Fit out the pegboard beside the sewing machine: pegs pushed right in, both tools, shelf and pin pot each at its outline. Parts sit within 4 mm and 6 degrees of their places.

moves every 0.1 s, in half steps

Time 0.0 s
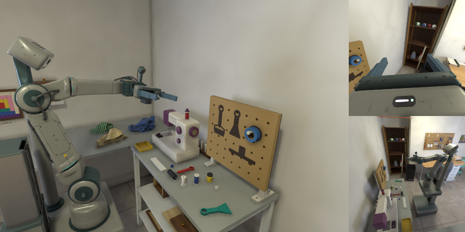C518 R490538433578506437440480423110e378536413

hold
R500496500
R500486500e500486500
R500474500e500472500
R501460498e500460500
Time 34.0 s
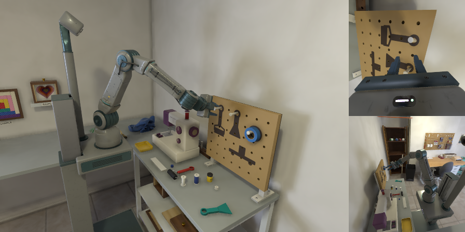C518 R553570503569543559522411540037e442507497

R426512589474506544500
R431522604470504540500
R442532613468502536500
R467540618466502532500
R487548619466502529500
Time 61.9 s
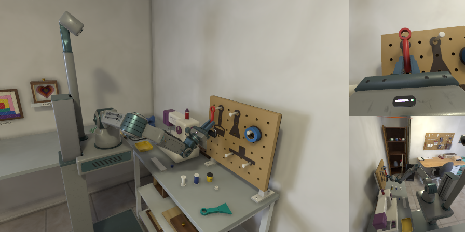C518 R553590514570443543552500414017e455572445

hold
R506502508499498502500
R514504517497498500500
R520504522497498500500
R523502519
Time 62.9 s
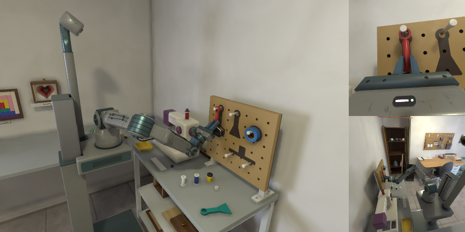C518 R561591520570444545553499415017e463574450

R505500504
hold
hold
R500500500500500500517
hold
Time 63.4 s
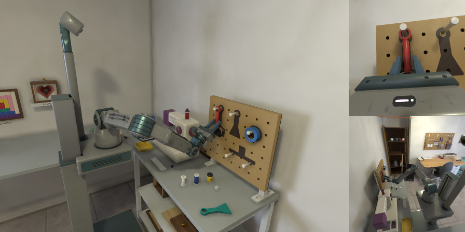C518 R562591520570444544553499415034e463575451

hold
hold
hold
hold
R485508487499504504500
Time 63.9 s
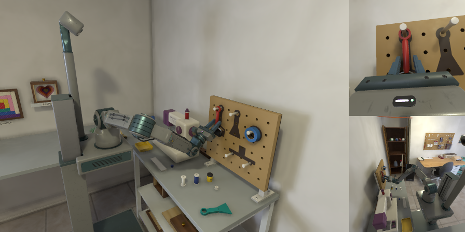C518 R562592520570444544553499415034e463575451

R468518473496510507516
R466526459492518516500
R477532455488526524500
R486536452484532531500
R488542446485532534500
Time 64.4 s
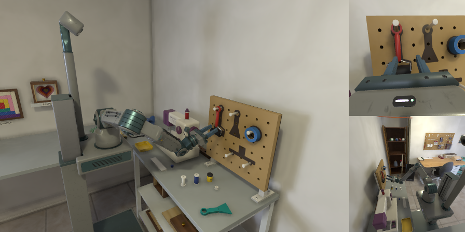C518 R555599509587463532534499406050e454568445

R489548439486530538500
R492556431487526541500
R493562421488522542500e471436507
R493566411491518545500e471444507
R494572407493516546500e471448507
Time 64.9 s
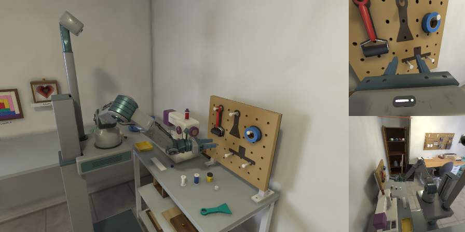C518 R553615489599501514514499401050e445553445

R494576404494516547500
R493576403496514549500e474474499
R491576404496510549500e474482494
R487576403496506549500e481488497
R484578403496504549500e485496496
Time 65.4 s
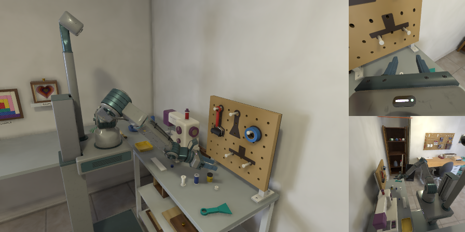C518 R551633466592538505506499400050e439547445

R481578401494498547500e487510487
R475580399494492547500e488526480
R474580400496486546500
R475578411498482540500
R483566436498486530500
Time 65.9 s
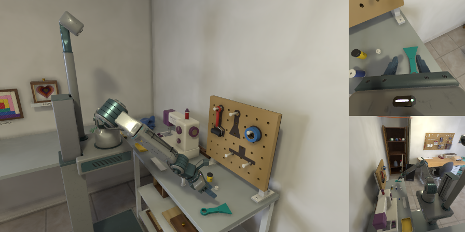C518 R544655439567573510515499401050e436556439

R493554465499490517500e507548485
R501530490e506530492
R500512497e503512497
Re502498501
hold
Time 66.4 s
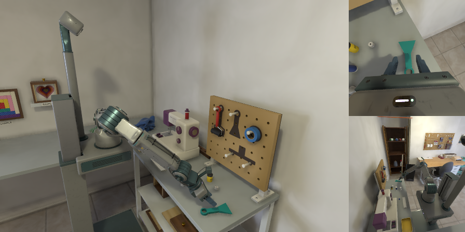C518 R544661436563576512518500402050e437563437

hold
hold
hold
hold
R508520499
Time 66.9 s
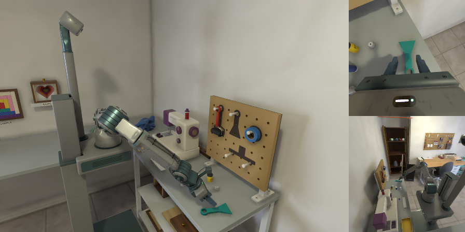C518 R544661436564576512518500402050e437563437

R517540498
R523552501
R520550501
R516544503
R512536502
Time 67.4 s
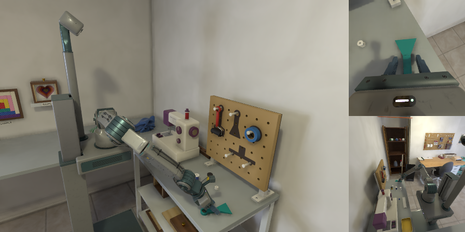C518 R549673436563576512518500402050e442573437

R507522501
hold
hold
R500498500500500500460
R500498500502500501460
